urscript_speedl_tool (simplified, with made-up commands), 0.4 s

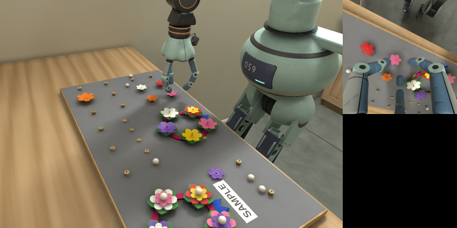R 32 369 702, 0 100 -1, 42 -1 -91, 46, tips 0 -31 146, 27 15 146, -27 16 146. Base. Camera 437, 3 56 83, 100 -5 0

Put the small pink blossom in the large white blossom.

speedl(in_tool([-0.002, -0.031, 0.012, 0.00, 0.01, 0.04]), a=5)
rq_move(171)
set_thumb([0.000, 0.000, 0.000])
set_index([0.000, 0.000, 0.000])
set_middle([0.000, 0.000, 0.000])
set_base([0.000, 0.000, 0.000])
